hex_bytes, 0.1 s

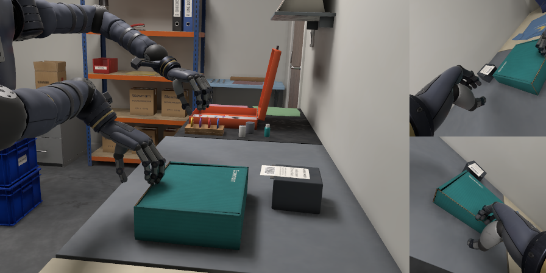R -139 309 849, 11 99 -1, 99 -11 -12, 60, tips 15 10 124, 21 81 126, 4 88 126, -13 79 122, -27 77 109. L -23 195 1106, 32 91 -28, -68 42 60, 30, tips 15 -24 125, 21 -69 126, 4 -69 126, -12 -70 121, -27 -71 110. Base. Camera 386, 1 24 97, 100 -3 0

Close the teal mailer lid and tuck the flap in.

8027B27C38008008006F280080080080480E7FF7FE7F17FE800800800800800800800800800800800800AFC800800800800800800800800800800800800800800800800800800
